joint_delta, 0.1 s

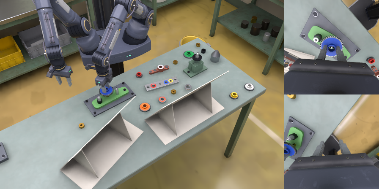R joints 25 12 1 120 -28 43 29, 337 -362 982, 0 0 -100, -55 -83 0, 50. L joints -48 63 -8 79 -9 53 99, 422 -151 942, 0 0 -100, -75 66 0, 31. Torso joints 581. Base. Camera 1497 -267 2091, -63 19 -75, 32 95 -3

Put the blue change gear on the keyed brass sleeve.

L500503499503500493500469 B500500500
